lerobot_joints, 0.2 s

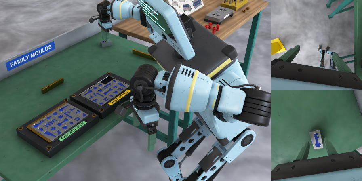R joints 98 104 -73 56 -81 87 -54, 220 -829 51, 0 0 -100, 11 -99 0, 48. L joints 7 130 47 104 128 -94 40, 443 316 275, 0 0 -100, 0 -100 0, 110. Torso joints 328. Base. Camera 758 1038 997, -30 -76 -57, -93 37 0
{"right_j1.pos": 97.6, "right_j2.pos": 103.7, "right_j3.pos": -73.1, "right_j4.pos": 55.5, "right_j5.pos": -81.3, "right_j6.pos": 87.1, "right_j7.pos": -54.1, "right_grip.pos": 44, "left_j1.pos": 7.4, "left_j2.pos": 130.0, "left_j3.pos": 47.1, "left_j4.pos": 103.6, "left_j5.pos": 128.2, "left_j6.pos": -94.3, "left_j7.pos": 39.9, "left_grip.pos": 100, "t1.pos": 327.9, "forward.pos": 0.0, "left.pos": 0.0, "turn_left.pos": 0.0}

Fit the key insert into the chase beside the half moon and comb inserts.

{"right_j1.pos": 97.2, "right_j2.pos": 103.6, "right_j3.pos": -75.6, "right_j4.pos": 55.7, "right_j5.pos": -79.7, "right_j6.pos": 84.7, "right_j7.pos": -54.2, "right_grip.pos": 44, "left_j1.pos": 7.4, "left_j2.pos": 130.0, "left_j3.pos": 47.1, "left_j4.pos": 103.6, "left_j5.pos": 128.2, "left_j6.pos": -94.3, "left_j7.pos": 39.9, "left_grip.pos": 100, "t1.pos": 327.9, "forward.pos": -0.1, "left.pos": 0.1, "turn_left.pos": 0.0}
